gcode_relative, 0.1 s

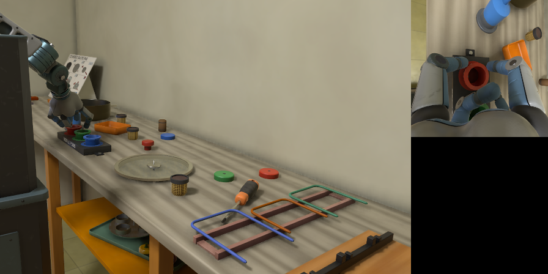R 407 -384 58, 49 -39 -78, -62 -79 0, 68, tips 0 -43 157, 33 0 157, 0 43 157, 24 0 98. Base. Camera -947 62 370, 76 -60 -24, -61 -79 4

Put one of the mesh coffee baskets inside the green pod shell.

G91 G1 X-6.9 Y-13.3 Z8.6 A0.4 B0.3 C-2.4 S67.2
